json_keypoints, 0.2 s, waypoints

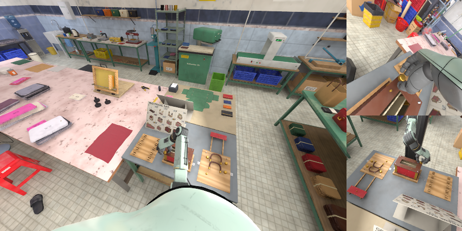R 477 259 157, 1 0 -100, -43 90 0, 30, tips 19 32 149, 31 80 150, 8 81 150, -13 48 80. Base. Head 23 46. Camera 104 31 1011, 64 27 -72, 39 -92 0
{"arm": {"points": [475.5, 258.7, 277.2, 487.5, 236.8, 157.3, 466.2, 281.7, 157.2], "thumb": [19.3, 31.8, 148.5], "index": [31.0, 80.3, 149.9], "middle": [8.2, 81.2, 150.2], "ring": [-13.2, 48.4, 79.7]}, "base": [0.0, 0.0, 0.000], "head": [0.401, 0.798]}

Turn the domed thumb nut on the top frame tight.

{"arm": {"points": [476.7, 259.0, 277.6, 494.7, 242.7, 157.6, 458.9, 276.2, 157.7], "thumb": [19.4, 31.9, 148.5], "index": [31.0, 80.1, 149.9], "middle": [8.2, 81.1, 150.2], "ring": [-13.1, 48.4, 79.7]}}
